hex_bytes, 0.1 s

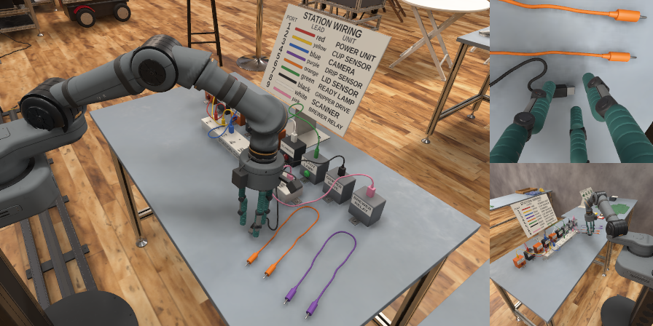R 26 655 584, -7 99 -11, 15 -9 -98, 43. Base. Camera 694, 0 62 78, 100 0 0

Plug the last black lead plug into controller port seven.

7F180F803800800800A98800800800
